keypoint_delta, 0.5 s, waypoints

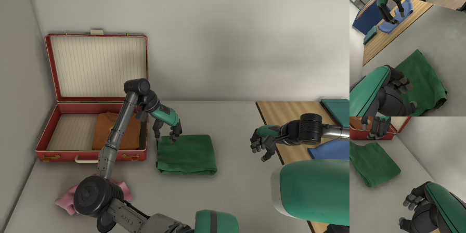R 293 633 575, 0 100 1, -38 -1 92, 24, tips 15 28 124, 21 67 126, 4 66 125, -13 67 122, -27 69 110. L -8 662 661, -8 100 0, -100 -8 -4, 25, tips 15 -27 124, 21 -67 126, 4 -67 126, -12 -68 122, -28 -69 109. Base. Camera 769, 2 65 76, 100 -4 0

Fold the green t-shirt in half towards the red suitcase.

R500500500502500496498500504t500499500i500500500m500500500r500500500l500500500 L646532514488499501518500502t500508501i500493500m500493500r500493500l501492500 B500500500
